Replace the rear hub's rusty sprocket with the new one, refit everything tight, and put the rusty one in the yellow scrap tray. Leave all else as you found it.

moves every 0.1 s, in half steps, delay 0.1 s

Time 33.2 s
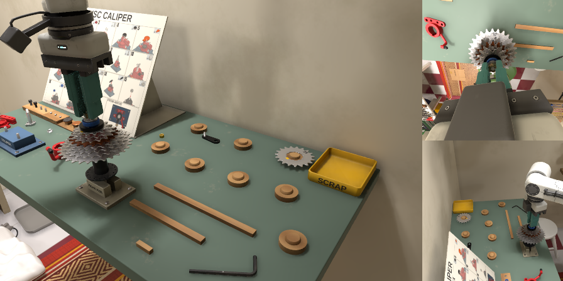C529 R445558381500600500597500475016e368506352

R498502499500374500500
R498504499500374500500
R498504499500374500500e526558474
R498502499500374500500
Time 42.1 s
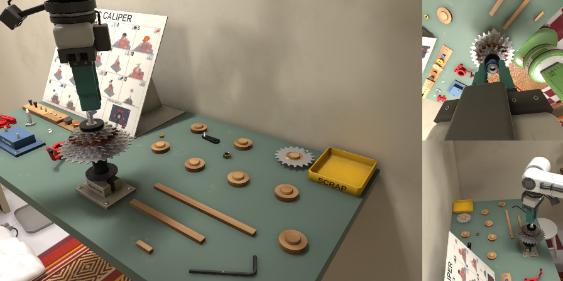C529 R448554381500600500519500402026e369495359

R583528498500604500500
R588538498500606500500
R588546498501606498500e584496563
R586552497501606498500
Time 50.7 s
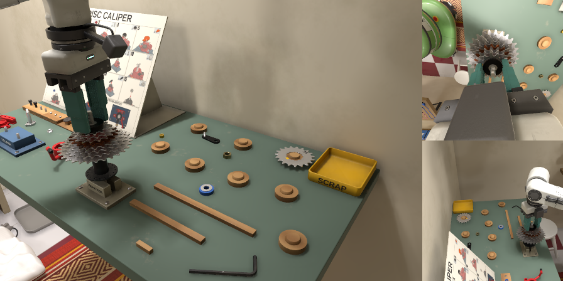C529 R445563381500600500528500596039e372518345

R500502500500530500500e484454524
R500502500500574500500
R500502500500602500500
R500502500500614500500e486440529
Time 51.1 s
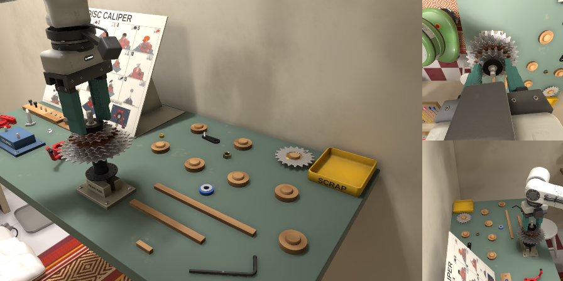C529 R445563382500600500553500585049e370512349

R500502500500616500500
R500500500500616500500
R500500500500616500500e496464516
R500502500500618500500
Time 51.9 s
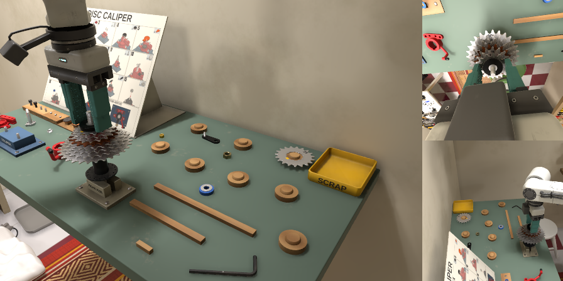C529 R445563382500600500578500437049e367492358

R500502500500622500500
R498502499500622500500
R500502500500620500500
R501502498500620500500e511454520
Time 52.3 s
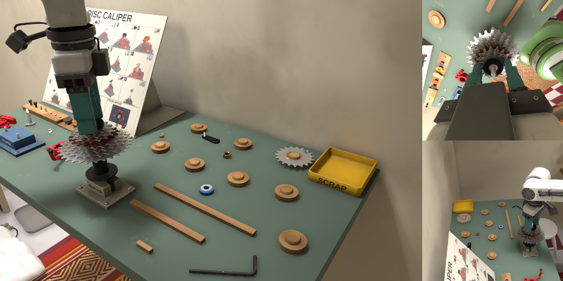C529 R445563382500600500502500400049e368483362

R500500500500620500500
R500500500500620500500
R500502500500620500500
R500502500500618500500e508480508
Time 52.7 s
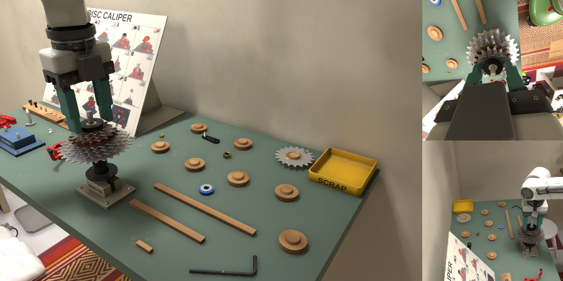C529 R445563382500600500433500425049e370474366

R500502500500616500500e499504497
R499502497500614500500e495504496
R498504499500614500500
R500500500500614500500e500496500
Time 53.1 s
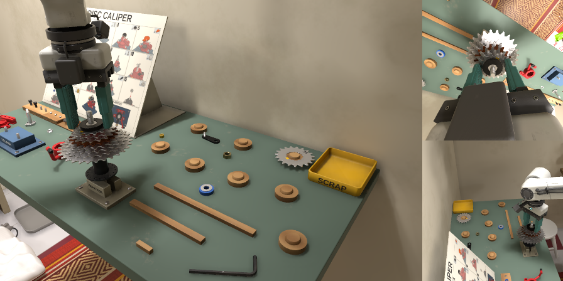C529 R445563381500600500400500510049e371473366

R500500500500602500460e497502497
R500502500500566500460
R500504500500530500460
R500502500500510500500
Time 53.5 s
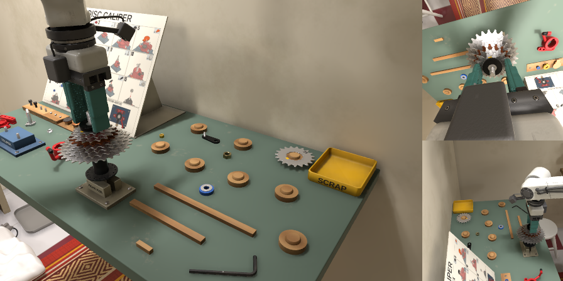C529 R445563382500600500423500564043e371472367

R498502499500502500490
R498502499500500500490
R500502500500498500490
hold
hold
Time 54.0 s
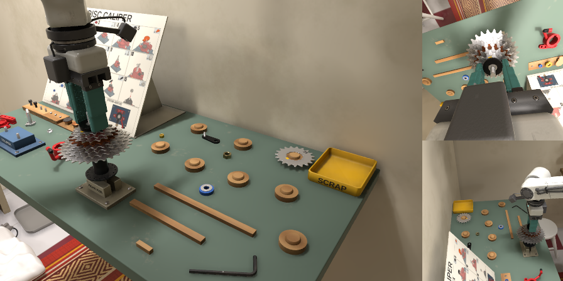C529 R445563381500600500425500566039e371472367

R498502499500500500500
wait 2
R498502499500452500500
R498502499500404500500
R500502500500380500500
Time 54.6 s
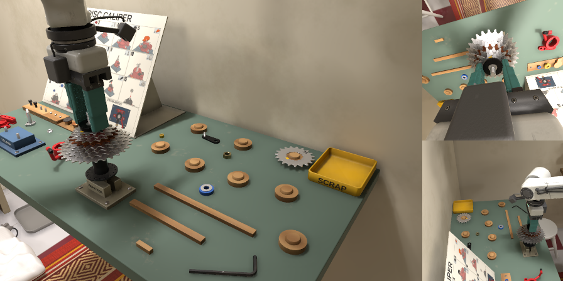C529 R445563381500600500418500557039e371473366

R500502500500378500500
R500502500500378500500
R500502500500380500500
R500502500500380500500
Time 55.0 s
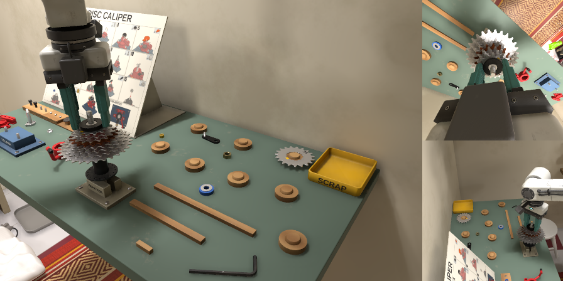C529 R445563381500600500403500474039e368482363

R500502500500380500500
R500502500500380500500e496538483
R500502500500378500500
R500502500500378500500
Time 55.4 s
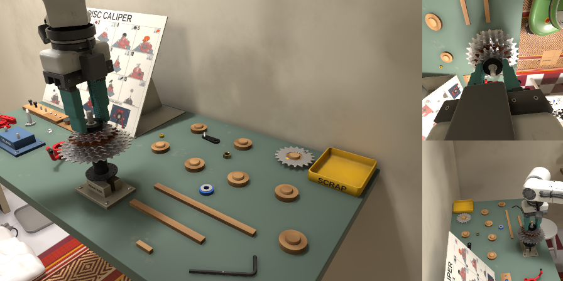C529 R445563381500600500456500410039e367491359

R500502500500380500500
R500502500500380500500
R500502500500380500500
R500502500500378500500
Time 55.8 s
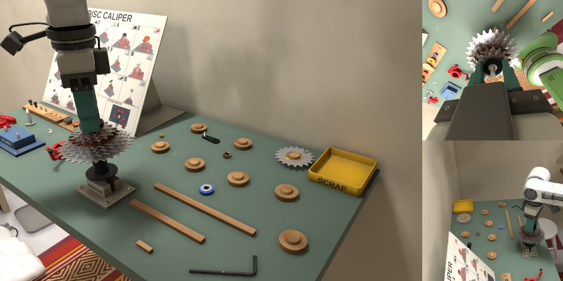C529 R445563381500600500540500408039e368501354

R500502500500378500500
R499502502500380500500e514552476
R499502502500380500500
R499502502502380501500
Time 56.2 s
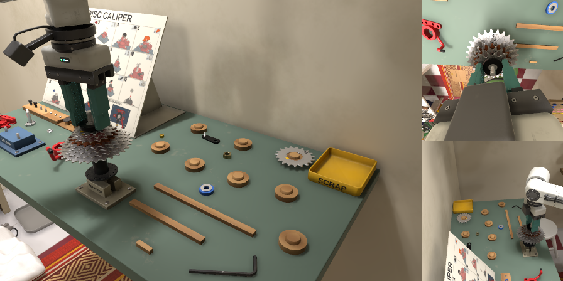C529 R445563381500600500592500461039e370513348

R499502502502378501500
R499502502500378500500e531558472
R499502502500380500500
R499502502502380501500
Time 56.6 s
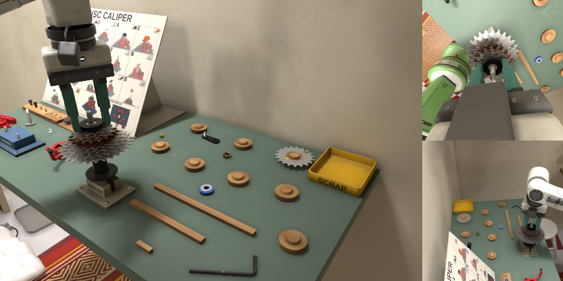C529 R445563381500600500589500545039e376526342

R499502502502386501510e532542476
R499502502500422500500e512512492
Re490484509
R499502502502526501500e469460522
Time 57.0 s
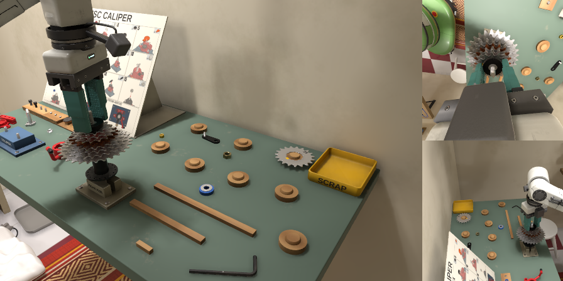C529 R445563381500600500524500597039e382534337

R499502502502572501500
R501502498500600500500
R501502498498612499500e465438533
R500502500500618500500
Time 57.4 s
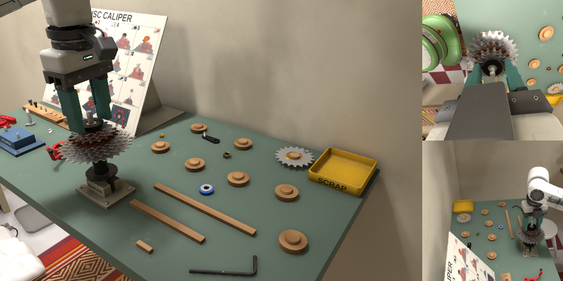C529 R445563382500600500560500580049e376526342

R500502500500620500500
R501502498500620500500
R501502498500620500500e481436531
R500502500500620500500
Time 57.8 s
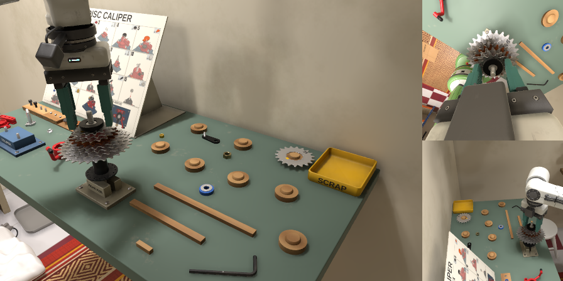C529 R445563382500600500600500508049e370513348

R500500500498620499500
R500500500498620499500
R500502500500618500500e495460517
R500502500500616500500
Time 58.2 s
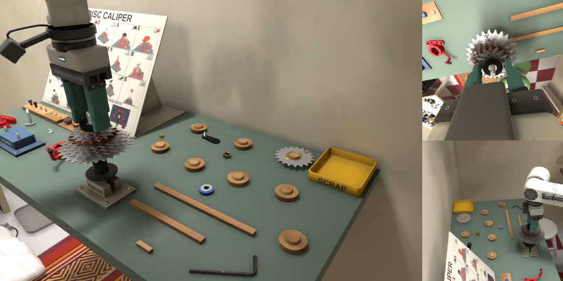C529 R445563381500600500571500429049e368501354

R501502498500618500500
R500502500500620500500
R498502499500620500500
R499502502500620500500
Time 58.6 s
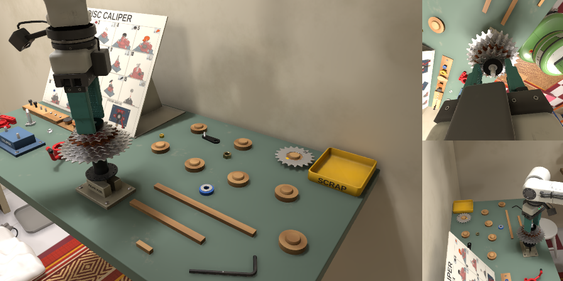C529 R445563381500600500494500400049e367492358

R500502500500620500500
R500502500500620500500
R500500500500620500500
R501500498500620500500
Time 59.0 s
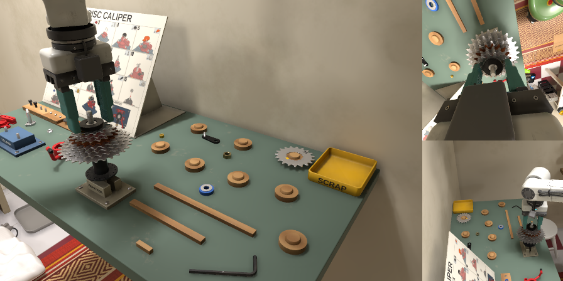C529 R445563382500600500420500440049e368483362

R500502500500620500500
R500502500498622499500e510454517
R500502500498622499500
R500502500500600500460
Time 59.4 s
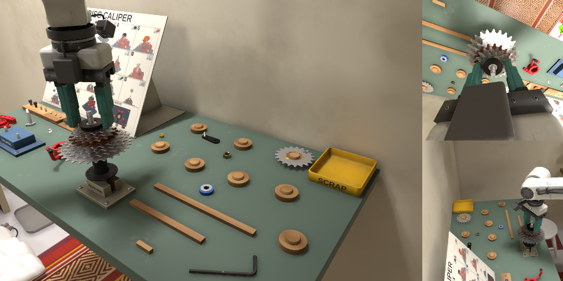C529 R445563382500600500402500522049e370475366

R501502498500560500460e499492502
R499502497500524500460
R498502499500506500500
R499500502500502500460
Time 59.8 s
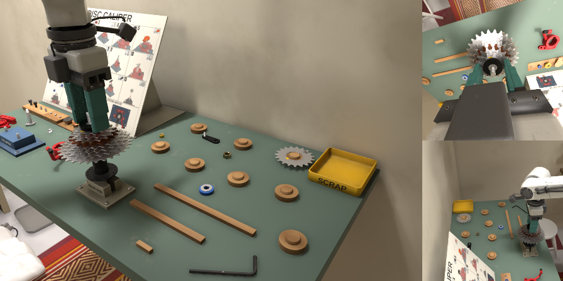C529 R445563381500600500424500565045e371472367

hold
hold
hold
hold
R500500500500452500500
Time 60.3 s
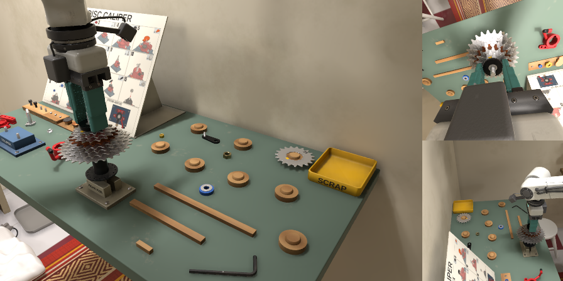C529 R445563381500600500425500566039e371472367

R500500500500402500500
R500500500500380500500
R500500500500380500500
R500500500502380501500
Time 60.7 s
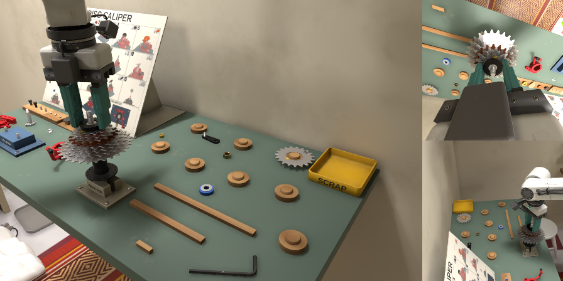C529 R445563381500600500400500507039e370477365

R500500500502380501500
R500500500500378500500
R500500500500378500500
R500500500500380500500
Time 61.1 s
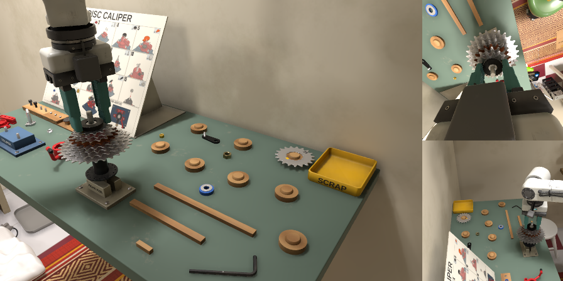C529 R445563381500600500430500428039e368486361

R500500500500380500500
R500500500500378500500
R500500500500378500500
R500500500500380500500
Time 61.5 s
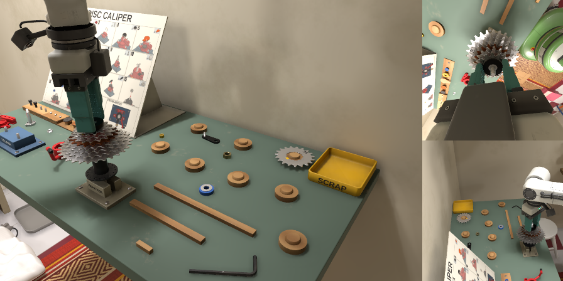C529 R445563381500600500498500400039e367496357

R500500500500380500500
R500500500500380500500
R500500500502380501500
R500500500502378501500
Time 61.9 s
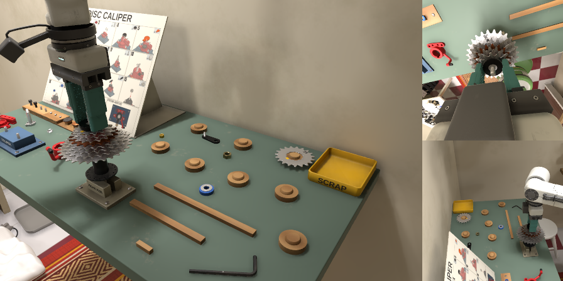C529 R445563381500600500582500442039e368507352

R500500500500378500500
R500500500500380500500
R500500500500380500500
R500500500500380500500e531556467
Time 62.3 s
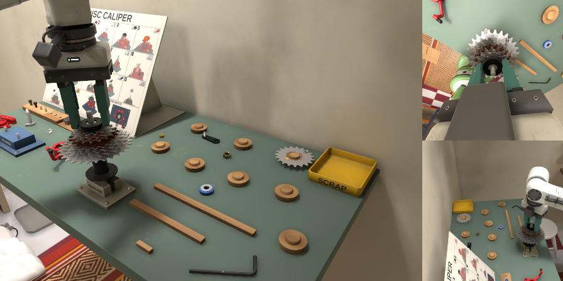C529 R445563381500600500597500525039e372520345

R500500500500380500500
R500500500500380500500e539554469
R500500500502386501510e527538481
R500500500502422501500e509512495
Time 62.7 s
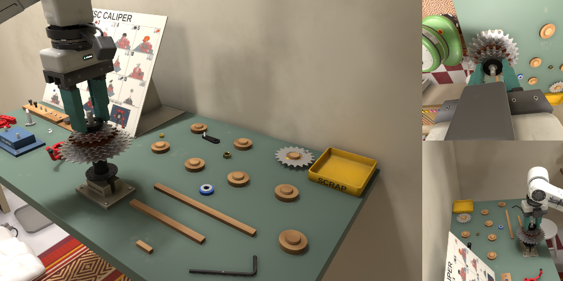C529 R445563381500600500544500590039e380532338

Re490488509
R500502500501526498500e470460520
R500502500500572500500
R500502500500598500500
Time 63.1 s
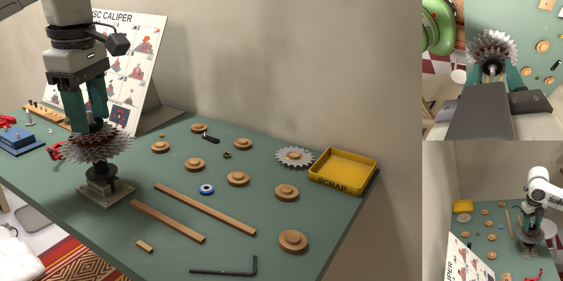C529 R445563382500600500536500593049e379531339

R501502498500612500500e467440532
R500502500498618499500
R500502500498620499500
R500502500500620500500e477436529
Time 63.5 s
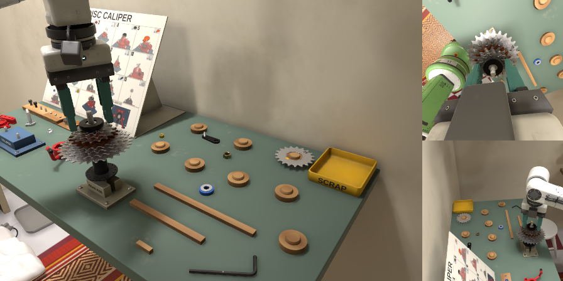C529 R445563381499600500587500549049e372518346

R501502498500620500500
R500500500500620500500
R500502500498620499500
R500502500500620500500
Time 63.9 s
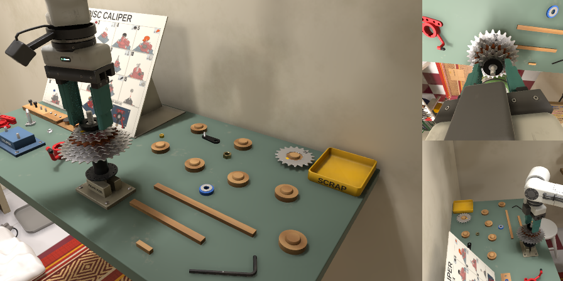C529 R445563382500600500589500455049e368506352

R500502500500618500500e493460517
R500500500500616500500
R500502500498618499500
R500502500500620500500
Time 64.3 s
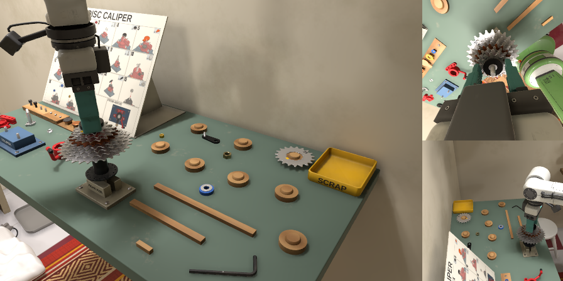C529 R445563381500600500536500407049e367497356

R500502500500620500500
R500502500500620500500
R500502500500620500500
R499500497500620500500
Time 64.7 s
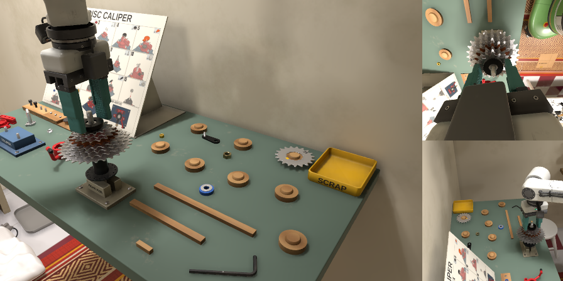C529 R445563382500600500443500418049e368488360

R501500498500620500500e507448520
R500502500500620500500
R499502502500620500500
R500502500500622500500
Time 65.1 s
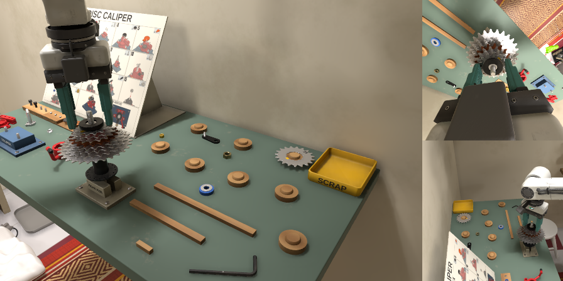C529 R445563382500600500401500489049e369478364

R500502500500622500500
R501502498498600499460
R500502500500560500460e504494502
R498502499500524500460
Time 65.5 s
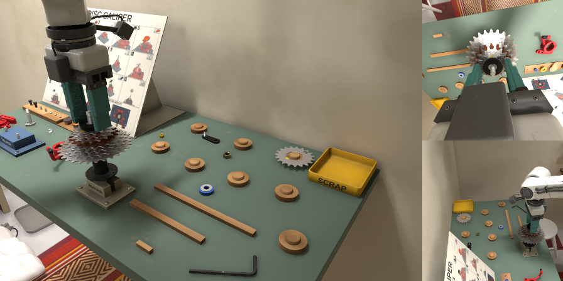C529 R445563382500600500421500561049e371471367

R498502499500506500500
R500502500500502500460
R500502500500500500490
R500502500500500500490
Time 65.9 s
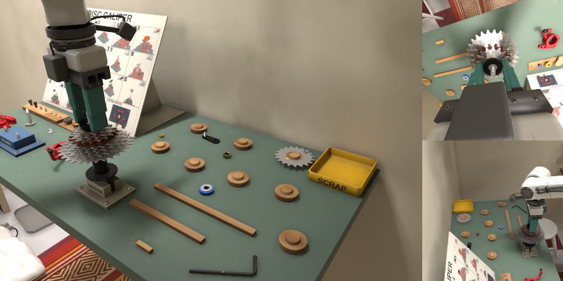C529 R445563381500600500425500566039e371472367

R500502500500500500490
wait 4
R500502500500452500500
R500502500500404500500
R500502500500380500500
R500502500500380500500
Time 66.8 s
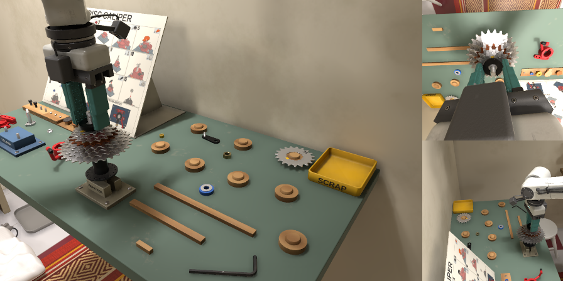C529 R445563381500600500408500538039e370475365

R500502500500380500500
R500502500500380500500
R500502500500378500500
R500502500500378500500
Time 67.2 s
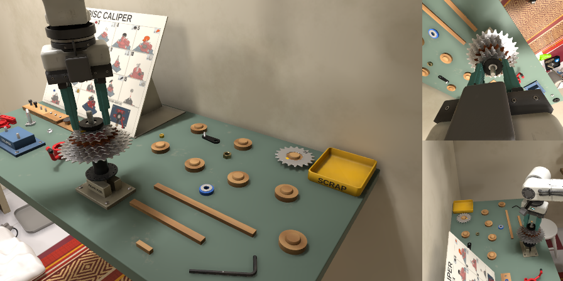C529 R445563381500600500406500465039e368484361

R500502500500378500500e497540481
R500502500500380500500
R500502500500380500500
R500502500500380500500
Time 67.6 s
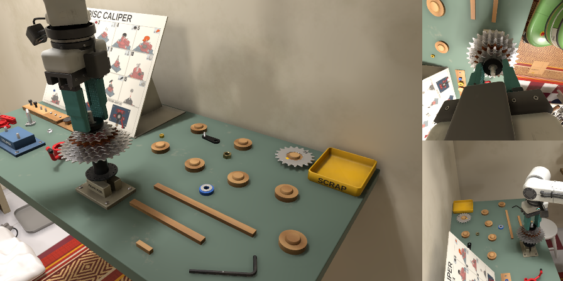C529 R445563381500600500477500403039e367493357

R500502500500378500500
R500502500500378500500
R500502500500380500500
R500502500500380500500e513552475
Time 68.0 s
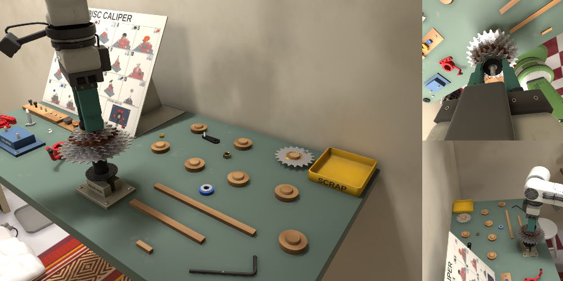C529 R445563381500600500550500414039e368505352

R500502500500380500500
R500502500500380500500
R500502500500378500500
R500502500500378500500
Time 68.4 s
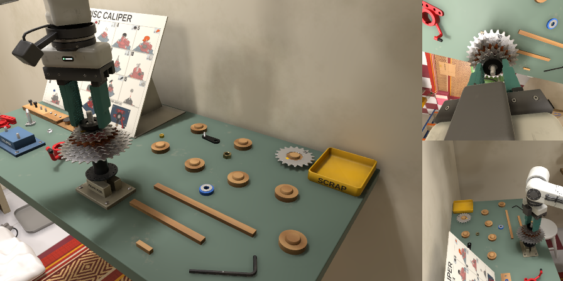C529 R445563381500600500600500492039e372517346

R500502500500380500500e533558468
R500502500502380501500
R500502500502380501500e538552472
R500502500501386498510e525532482
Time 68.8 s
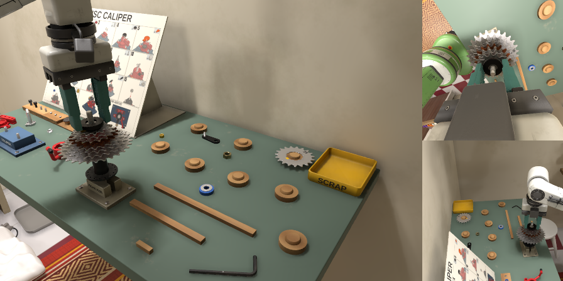C529 R445563381499600500570501571039e379529339

R500502500501422498500e505508493
Re488486508
R500502500500528500500e469460522
R500502500500572500500
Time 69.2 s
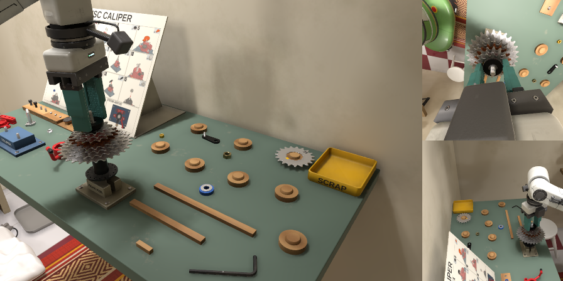C529 R445563381500600500521500598045e381533337

R500502500500598500500
R501502498501610498500e465440531
R500502500501618498500
R500502500500620500500
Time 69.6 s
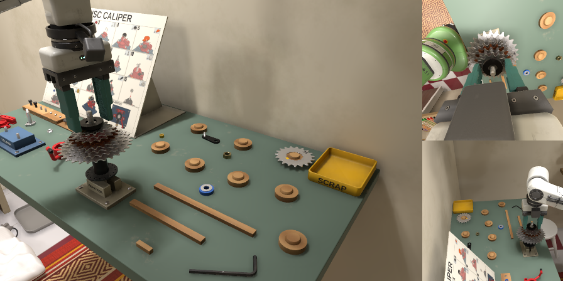C529 R445563381500600500575500566049e374522343

R500502500500620500500
R500500500500620500500e481436531
R500500500500620500500
R500502500500620500500
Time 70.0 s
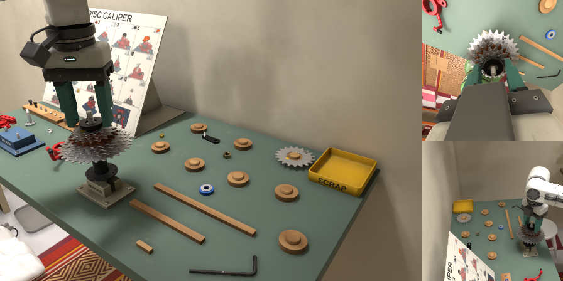C529 R445563381500600500600500497049e369509349

R500502500498618499500
R500502500500614500500e496460520
R500502500500612500500
R501502498500616500500
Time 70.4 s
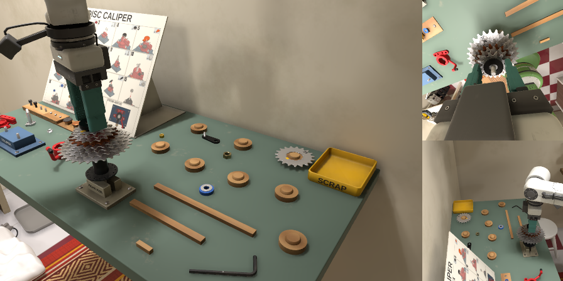C529 R445563382500600500556500417049e367498355

R500500500500620500500
R500502500500620500500
R500502500500620500500
R500502500500620500500
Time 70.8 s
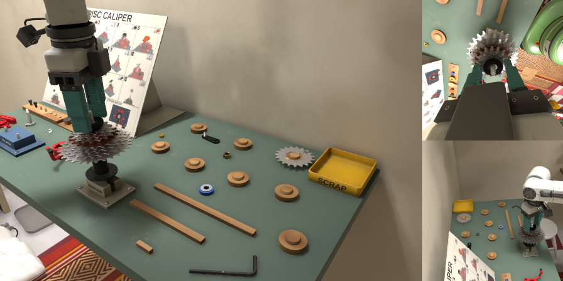C529 R445563382500600500485500401049e367489359

R501502498500620500500
R500502500500620500500
R500502500500622500500e508452518
R500500500500620500500
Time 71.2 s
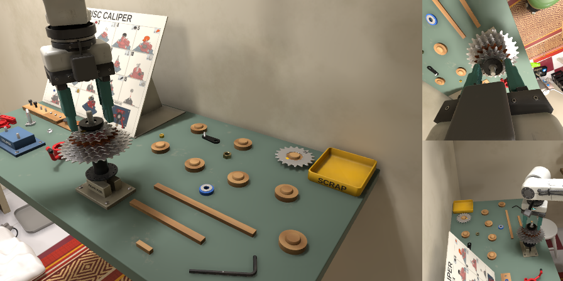C529 R445563381500600500410500456049e369481363

R500502500500620500500
R499502497500618500500
R500502500500604500460e503476508
R500502500500566500460
